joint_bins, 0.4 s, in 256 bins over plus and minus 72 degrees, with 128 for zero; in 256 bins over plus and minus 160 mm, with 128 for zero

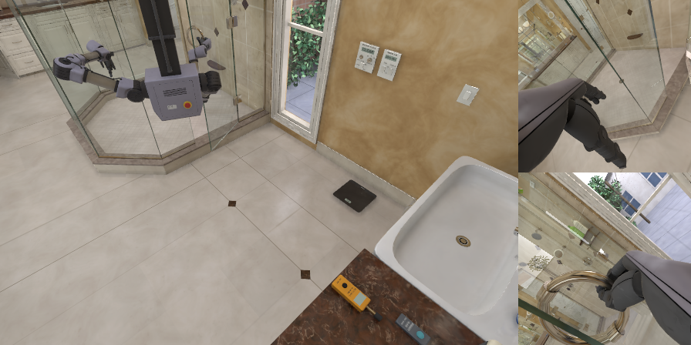R joints 43 -12 99 -32 -53 101, 707 -242 1259, 94 35 1, 35 -94 0, 0, tips 15 45 122, 21 51 125, 5 48 124, -11 48 120, -30 57 109. L joints 9 119 128 93 -51 44, 455 407 1192, 0 0 -100, -100 0 0, 96, tips 15 12 123, 26 -105 124, 5 -106 125, -16 -106 122, -40 -102 103. Torso joints 408. Base. Camera -1568 -86 2004, 69 -18 -70, -26 -96 -1

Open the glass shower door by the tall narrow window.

119 156 148 146 113 134 0 128 127 129 128 127 128 128 128 128 128 128 128 128 128 128 128 128 128 128 128 128 255 128 128 128 128 128 128 128 128 128 128 128 128 128 128 128 128 128 128 128
